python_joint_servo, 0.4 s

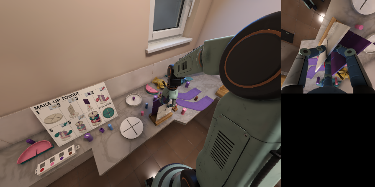R joints 11 10 116 1 50 -30, 402 -80 189, 0 0 -100, 95 32 0, 16, tips 0 -16 147, 14 8 147, -14 8 147. Torso joints 319. Base. Head -14 44. Camera 48 190 685, 70 -17 -70, -24 -97 0
arm.servo_j([0.196, 0.170, 2.023, 0.013, 0.875, -0.529])
arm.gripper.move(0.016)
arm.move_thumb(0.000, -0.016, 0.147)
arm.move_index(0.014, 0.008, 0.147)
arm.move_middle(-0.014, 0.008, 0.147)
torso.move(0.319)
base.move(0.000, 0.000, 0.000)
head.move(-0.241, 0.769)

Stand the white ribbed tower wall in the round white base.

arm.gripper.move(0.001)
arm.move_thumb(0.000, -0.010, 0.146)
arm.move_index(0.007, 0.004, 0.147)
arm.move_middle(-0.006, 0.004, 0.147)
